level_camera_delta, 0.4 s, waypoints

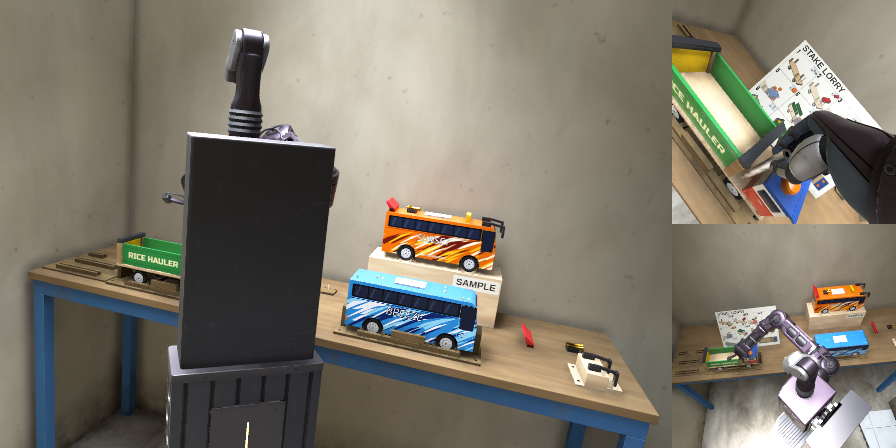R -373 385 1432, 0 100 3, 2 -3 100, 6, tips 13 28 104, 20 46 105, 5 48 105, -8 35 48, -18 34 44. Base. Camera 1358, 2 20 98, 99 -11 0

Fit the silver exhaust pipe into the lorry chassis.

R500516500500500500494t501507498i499496499m500497499r500500500l500500500 B500500500
